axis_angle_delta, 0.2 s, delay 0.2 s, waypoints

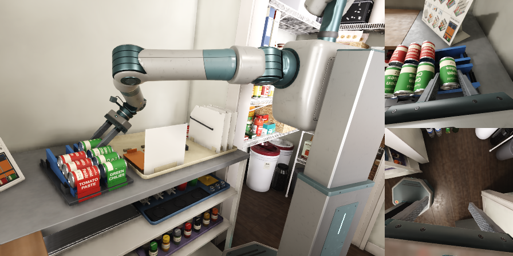R 278 -498 142, 0 0 -100, 0 -100 0, 128. L 400 769 93, -19 69 -70, 91 39 14, 53. Base. Camera -527 752 467, 87 -40 -29, -39 -92 10

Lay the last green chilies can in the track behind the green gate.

right position: 0.1 0.0 0.0
left position: 0.1 -0.3 -0.2; rotation: -0.30 0.73 -0.61 0.5; gripper: 6.1
base: 0.0 0.0 0.0
